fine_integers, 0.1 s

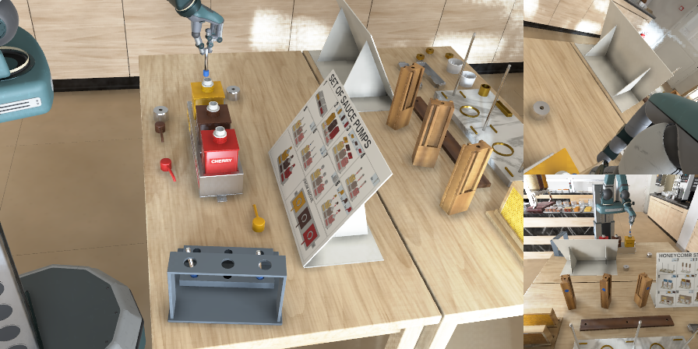R 562 44 1062, 1 0 -100, 100 6 1, 1, tips 15 33 124, 16 52 126, 7 45 64. Base. Camera 23 -1144 1723, 41 65 -64, 88 -48 7
56159,4427,106209,21527,22819,68,54,1541,3301,12438,1645,5228,12578,656,4484,6431,0,0,0

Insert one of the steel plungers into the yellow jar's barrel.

56423,4552,105486,21690,22692,311,58,1689,4194,12183,1757,4711,12369,656,4433,6496,0,0,2
